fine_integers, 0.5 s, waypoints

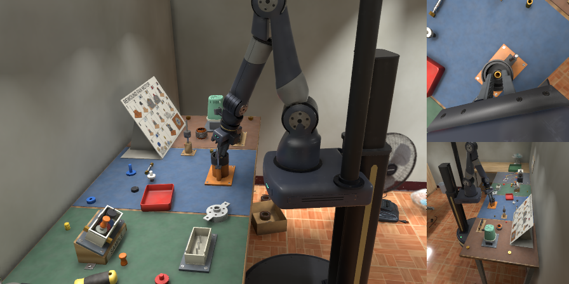R 321 -107 96, 25 -24 -94, -68 -73 0, 21. Base. Camera 344 1082 668, 0 -92 -40, -100 2 -5
32132,-10738,9594,27648,-10832,4895,2062,0,0,0

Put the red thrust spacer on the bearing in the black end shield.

33179,-13011,17498,27210,-11925,4591,4962,4,6,0
